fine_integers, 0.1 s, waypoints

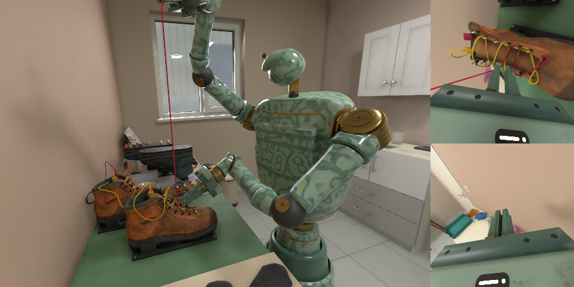R 550 -4 1518, 82 47 -32, 50 -87 1, 4. L 480 -122 923, 86 -11 -51, -49 14 -86, 12. Base. Camera 710 511 1280, -47 -85 -22, -87 49 -3
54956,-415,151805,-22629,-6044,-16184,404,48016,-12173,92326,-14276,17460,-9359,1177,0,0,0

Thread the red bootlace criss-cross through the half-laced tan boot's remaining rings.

54956,-415,150305,-22680,-6166,-16079,0,47335,-12361,93326,-14420,17421,-9860,1177,-11,11,5
